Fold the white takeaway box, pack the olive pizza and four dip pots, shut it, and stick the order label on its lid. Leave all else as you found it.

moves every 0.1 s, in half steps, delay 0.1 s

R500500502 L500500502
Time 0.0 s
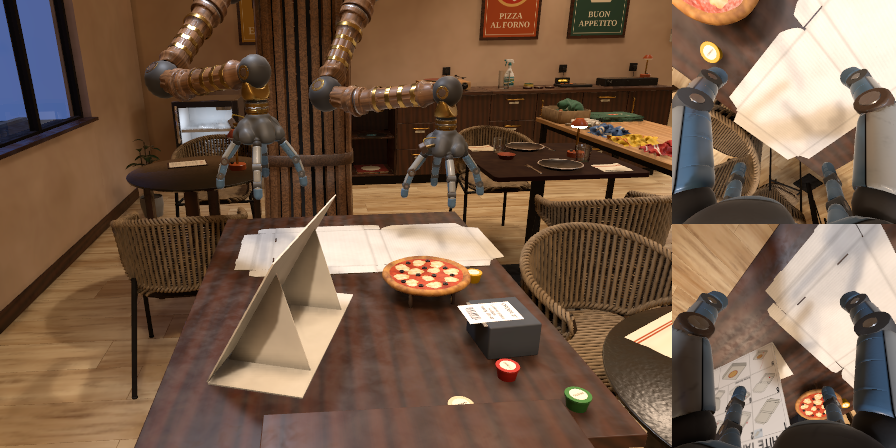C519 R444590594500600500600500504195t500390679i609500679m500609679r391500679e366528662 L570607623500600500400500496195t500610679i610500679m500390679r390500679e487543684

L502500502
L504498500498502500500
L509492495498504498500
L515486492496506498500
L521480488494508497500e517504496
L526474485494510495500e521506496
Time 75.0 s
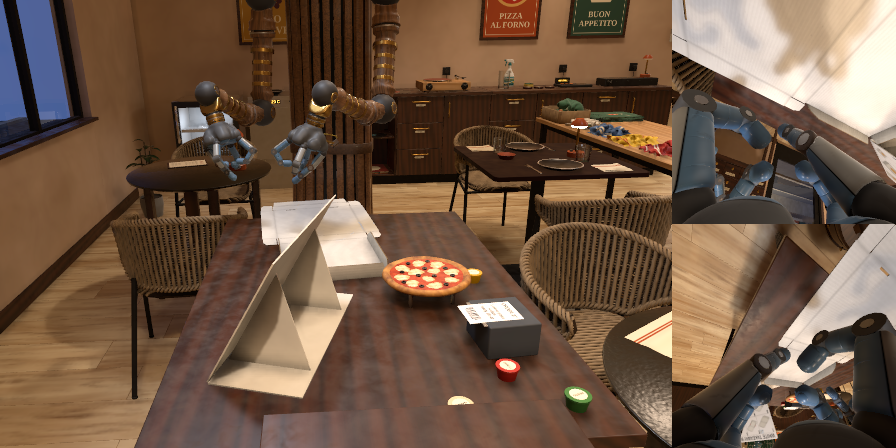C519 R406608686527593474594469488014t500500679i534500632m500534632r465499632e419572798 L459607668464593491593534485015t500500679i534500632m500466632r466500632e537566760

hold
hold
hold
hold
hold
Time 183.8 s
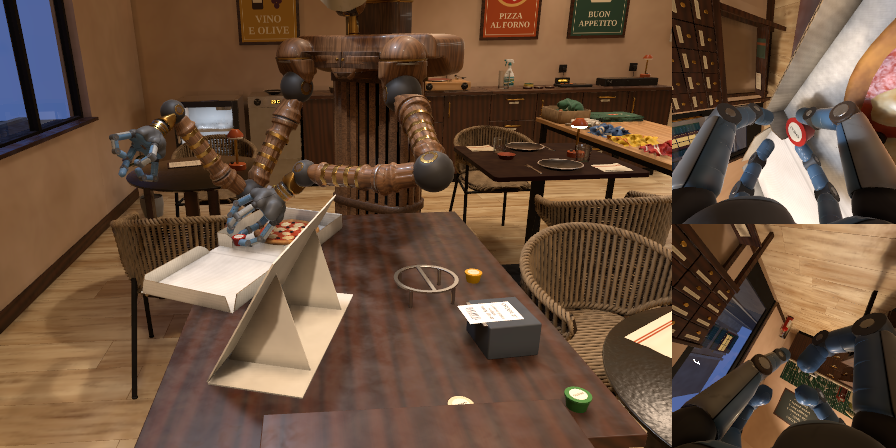C519 R328597656460555427581483443015t500500679i534500632m500534632r465500632e412640739 L415643643422563493531548582050t500537679i533500677m500467677r460498679e559586596

Lt500495498i498500499m500502499r508504497
Lt500496498i501500500m500498500r506504498
Lt500497499i503500501m500496501r504504499
L502502502t500499500i501500501m500498501r502502500
Lt500499500i499500500m500502500r501500500
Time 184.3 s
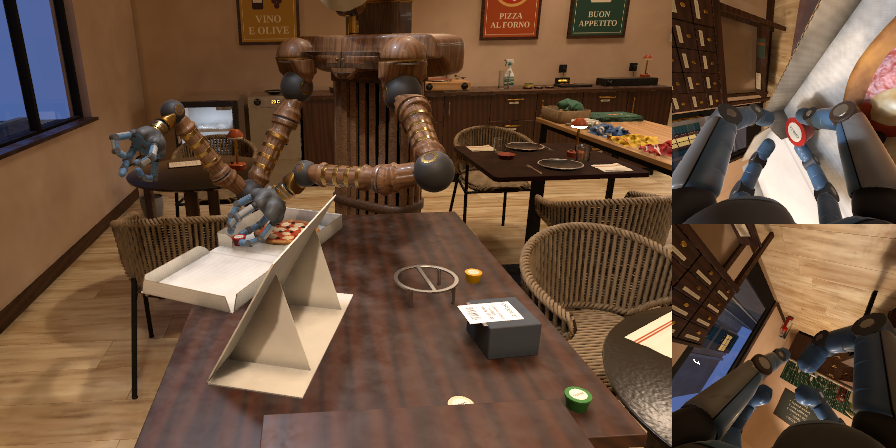C519 R328597656460555427581483443015t500500679i534500632m500534632r465500632e412640739 L415643643422563493531548582051t500537679i532500677m500466677r460498679e559586596

Lt500501500i499500500m500502500r499500500
Li501500499m500500499r499500499
L500498502t500502500i502500500m500498500r498501500
L500496502t500503500i503500500m500497500r497501500
L502484502t500509499i511500501m500489501r491502500
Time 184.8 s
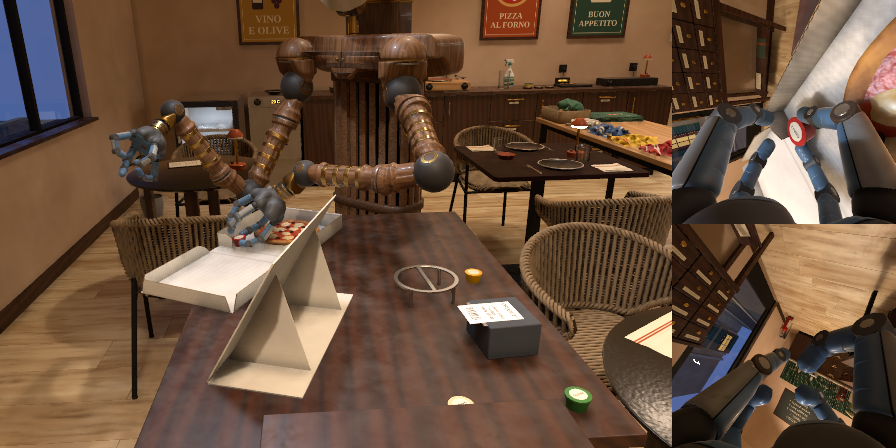C519 R328597656460555427581483443015t500500679i534500632m500534632r465500632e412640739 L415643643422563493531548582054t500540679i533500677m500466676r458498679e559586596

L502464500t500513500i518500502m500483502r486502500
L509446495t500516500i522500502m500478502r483501500e502452484
L524438487500500498500t500517500i522500501m500478501r482501500e518434480
L544448471498500496500t500516500i519500501m500481501r485500500e542426483
L561468459496502496500t500510500r491501500e568426489
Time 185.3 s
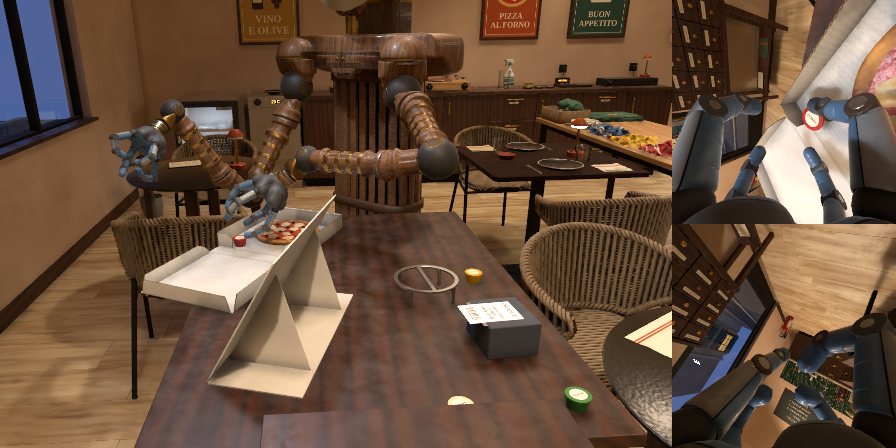C519 R328597656460555427581483443015t500500679i534500632m500534632r465500632e412640739 L420629639423564492531548582105t500563679i561500679m500439679r436500679e563573592

L574484448497502494500r497500500e587426498
L583496441497502494500e596424507
L587500439497502494500e595420515
L590502438497502492500m500499500e592416520
L589502440497502492500e584410523
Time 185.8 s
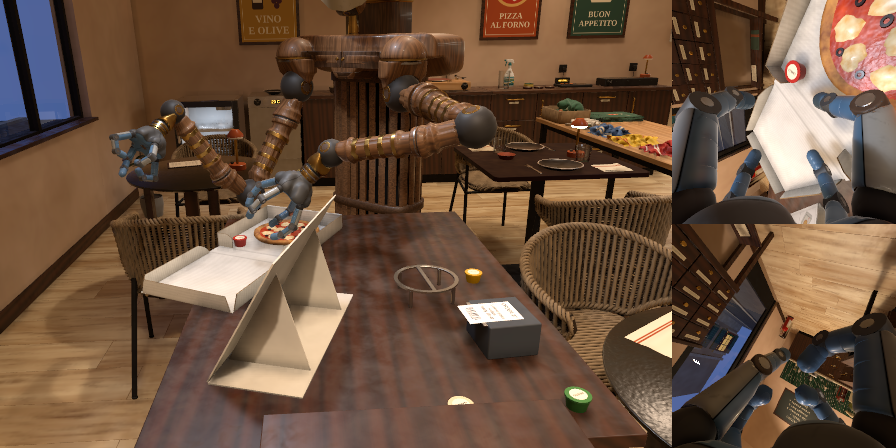C519 R328597656460555427581483443015t500500679i534500632m500534632r465500632e412640739 L443627623427568491536548580115t500567679i567500679m500433679r432500679e589552595

L587500439497502492500e571404530
L588500437497502492500e567398534
L588500437497500494500e556404538
L588498437497494494500e554412540
L584498435496490496500
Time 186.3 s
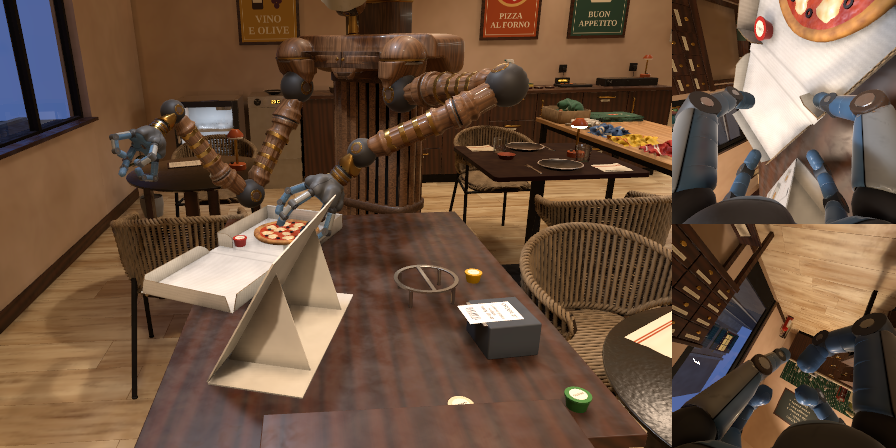C519 R328597656460555427581483443015t500500679i534500632m500534632r465500632e412640739 L468627606431572489538548579115t500567679i567500679m500432679r432500679e607528605

L582496433498484496500
L582494433500478498500
L580494433500474500500e559486549
L580494433498472502500e555494548
L578492430498472500500e553496548
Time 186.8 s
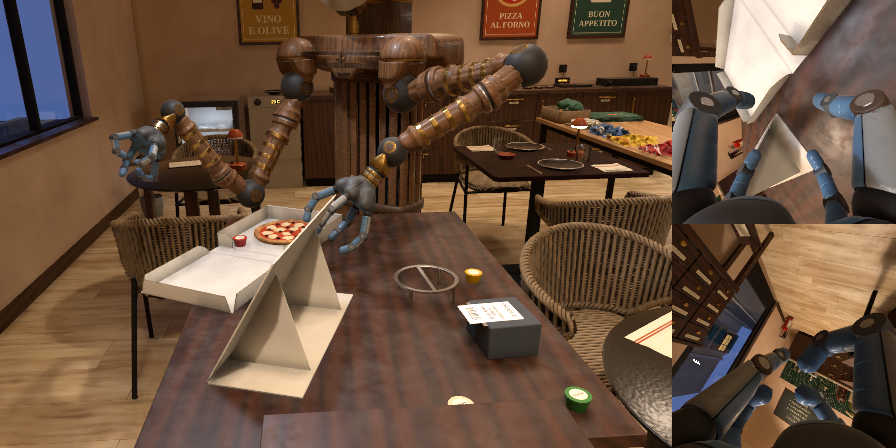C519 R328597656460555427581483443015t500500679i534500632m500534632r465500632e412640739 L491625587436572475521549585115t500567679i567500679m500432679r432500679e623520619

L578492430500472500500e545498545
L558494446500480500500e533500532
L527498475498490500500e517504514
Le502506500
hold
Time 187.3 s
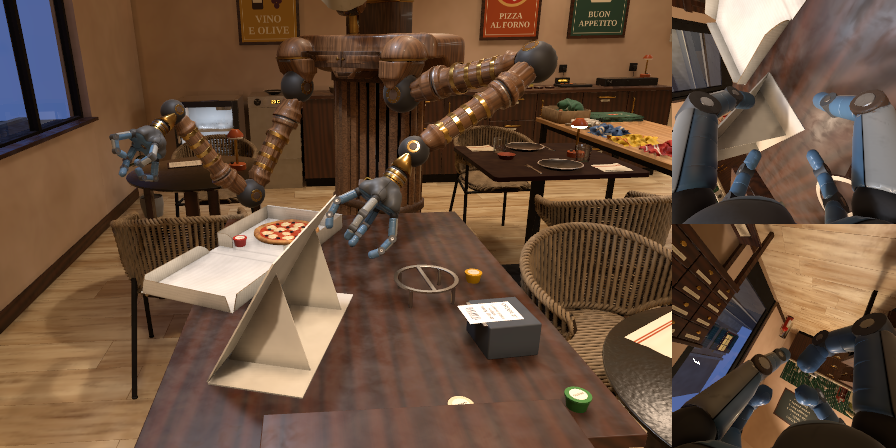C519 R328597656460555427581483443015t500500679i534500632m500534632r465500632e412640739 L503624575440572465509549587115t500567679i567500679m500432679r432500679e630519626

hold
L528496469500486502500
L552492431498472502500
L560492414498466502500e522522519
L552492409498466502500
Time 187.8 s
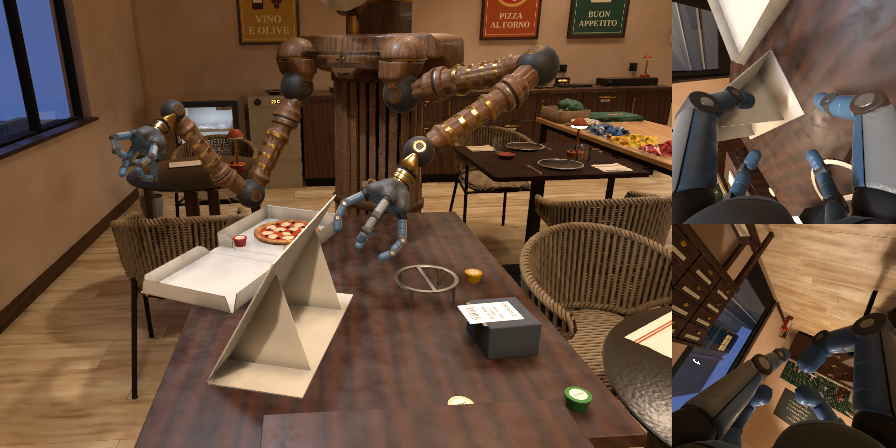C519 R328597656460555427581483443015t500500679i534500632m500534632r465500632e412640739 L512623563446571455493549587115t500568679i567500679m500432679r432500679e634523630

L548492409498464500500
L548492409498462500500
L548492409496464502500e501540492
L549492407496464502500e494534485
L543494406496464502500e488538479
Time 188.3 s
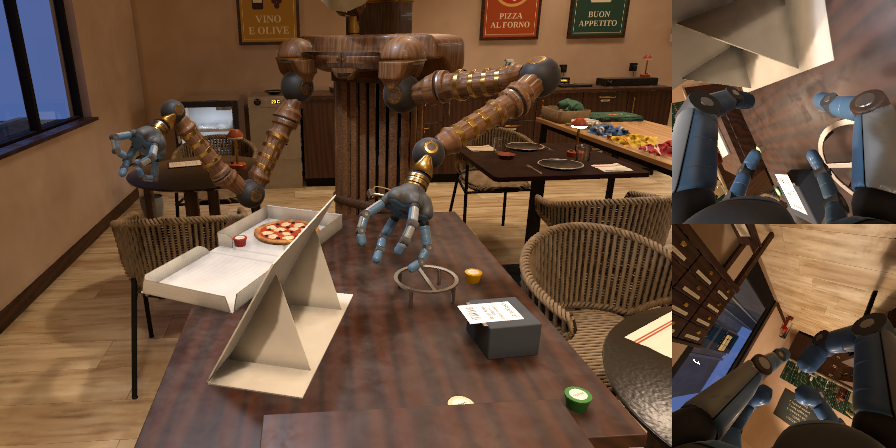C519 R328597656460555427581483443015t500500679i534500632m500534632r465500632e412640739 L526621536463570439465550579115t500568679i567500679m500432679r432500679e634530628

L539492404494468501500e485538476
L535492401492470501500e481538474
L529492401490472501500e470538464
L525492400490474501500e468538464
L523492400488474501500e466538464
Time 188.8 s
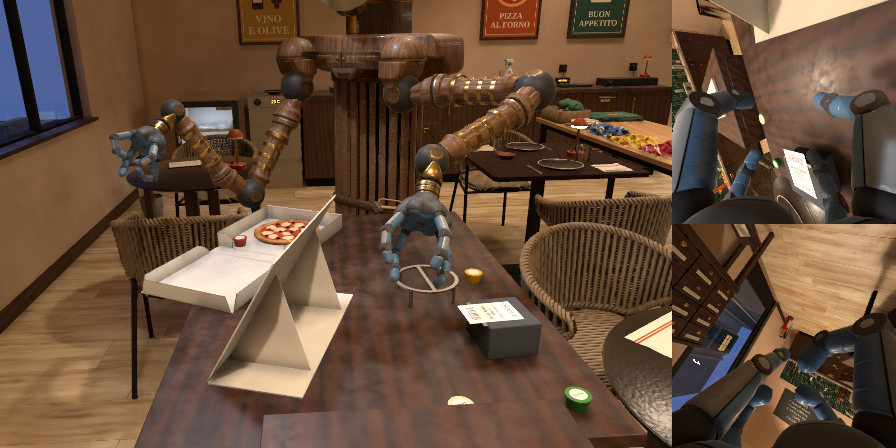C519 R328597656460555427581483443015t500500679i534500632m500534632r465500632e412640739 L536618508480566428444553564115t500568679i567500679m500432679r432500679e628539620

L524494398488474501500e460540461
L524490398488474501500e453534456
L523496400490476501500e450536460
L519500400490480501500e446534460
Re498500500 L513510401492484501500e436532457
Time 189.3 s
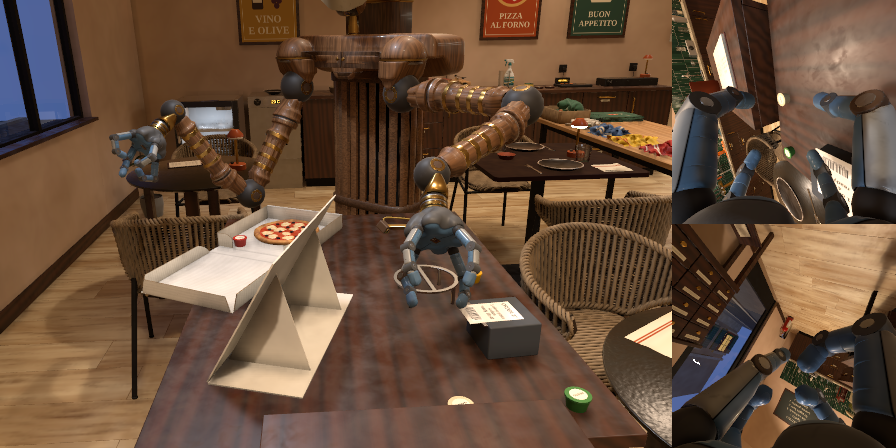C519 R328597655460555427581483443015t500500679i534500632m500534632r465500632e411641739 L544617479496560420431557545115t500568679i567500679m500432679r432500679e616548609

L507522402494490499500e427534454
L503536406e426538460
L500552413e422548461
L497560421e417550465
L497556433e419542471
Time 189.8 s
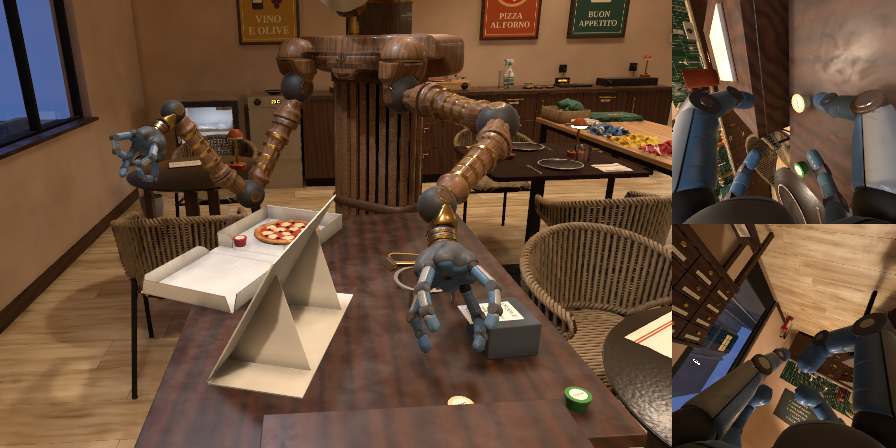C519 R328597655460555427581483443015t500500679i534500632m500534632r465500632e411640739 L546629454500558419429557541115t500568679i567500679m500432679r432500679e595558598

L498538462
L498518486
L498502496498498500500
hold
hold
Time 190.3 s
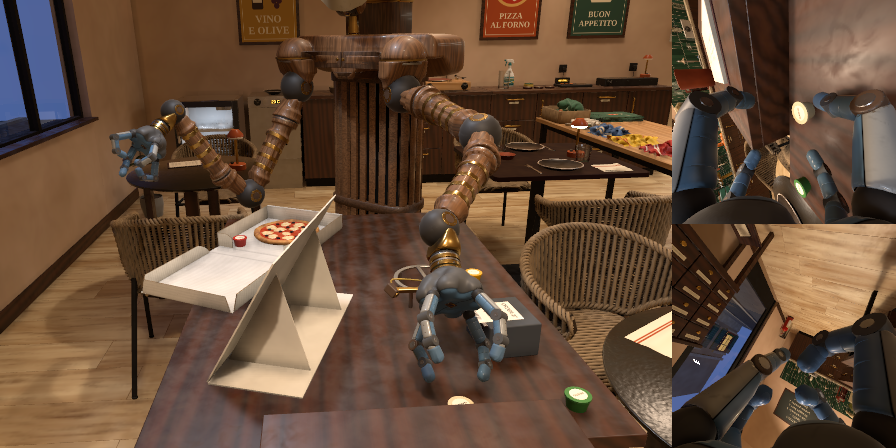C519 R328597656460555427581483443015t500500679i534500632m500534632r465500632e412640739 L546634448501558418429558540115t500568679i567500679m500432679r432500679e587562595

hold
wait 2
L498498504
hold
hold
L500498504
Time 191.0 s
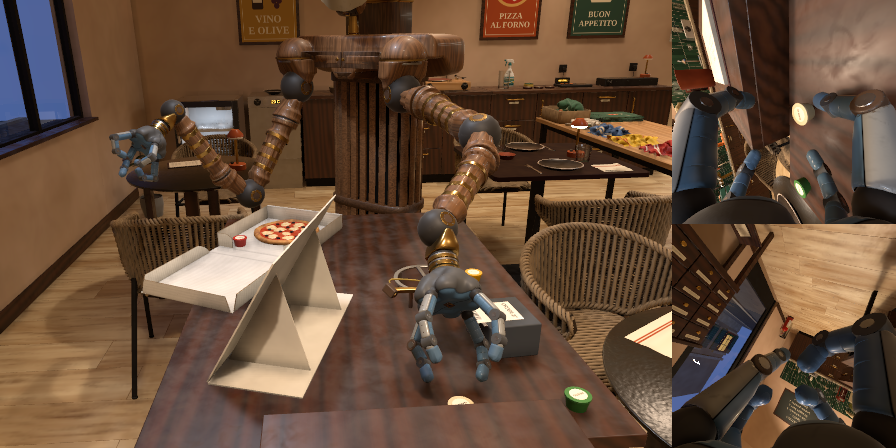C519 R328597655460555427581483443015t500500679i534500632m500534632r465500632e412640739 L545634448501558418429558540115t500568679i567500679m500432679r432500679e587562595

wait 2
L499518476t500494500i494500500m500506500r506500500
L497536451t500489500i489500500m500511500r511500500
L496540449t500488500i488500500m500512500r512500500
L498528460t500488500i487500500m500512500r512500500
L501518472498500500500t500487500i487500500m500512500r512500500
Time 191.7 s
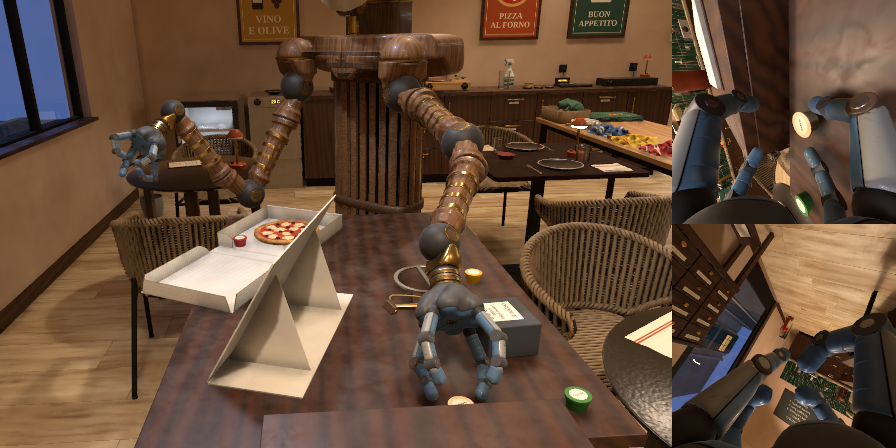C519 R328597655460555427581483443015t500500679i534500632m500534632r465500632e412640739 L545641438500558419429557541094t500556679i557500679m500443679r443500679e568569592

L502510484t500487500i487500500m500513500r513500500
L501504494t500487500i487500500m500513500r513500500
L500502500t500494500i494500500m500511500r511500500
L502502502t500498500i494500500m500506500r502500500
Lt500497499i497500499m500502499r503502499
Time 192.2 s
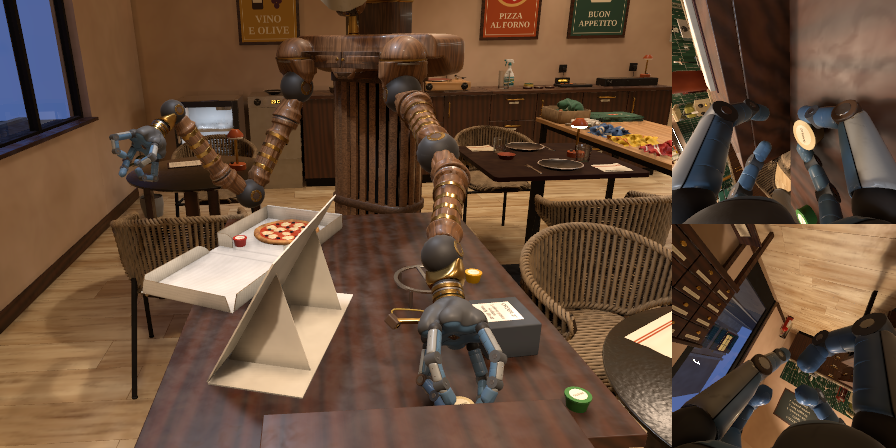C519 R328597655460555427581483443015t500500679i534500632m500534632r465500632e412640739 L545644435500558418429558540060t500541680i541500679m500460679r458498680e559573591

L500500504t500493497i492500497m500505497r507502497
Lt500491496i489500495m500509495r512502495
Lt500492497r513502495
Lt500494498i494500497m500506498
Lr508504498
